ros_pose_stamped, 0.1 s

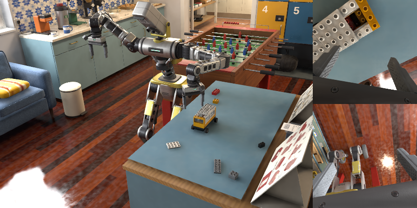R 375 -272 1142, 0 0 -100, 0 -100 0, 110. L 448 446 963, 0 0 -100, 70 -71 0, 88. Base. Camera 1817 1108 1743, -75 -49 -45, -53 85 -5
right_pose: {position: {x: 0.3749, y: -0.2725, z: 1.1424}, orientation: {x: 1.000, y: 0.000, z: 0.002, w: 0.000}}
right_gripper: {position: 0.1100}
left_pose: {position: {x: 0.4477, y: 0.4462, z: 0.9634}, orientation: {x: -0.926, y: -0.378, z: -0.002, w: 0.000}}
left_gripper: {position: 0.0880}
base: {forward: 0.0000, left: 0.0000, turn_left: 0.000}

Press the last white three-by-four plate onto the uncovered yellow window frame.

right_pose: {position: {x: 0.3767, y: -0.2725, z: 1.1415}, orientation: {x: 1.000, y: 0.000, z: 0.000, w: 0.000}}
left_pose: {position: {x: 0.4491, y: 0.4459, z: 0.9624}, orientation: {x: -0.926, y: -0.378, z: -0.002, w: 0.000}}
base: {forward: 0.0405, left: 0.0000, turn_left: -0.001}
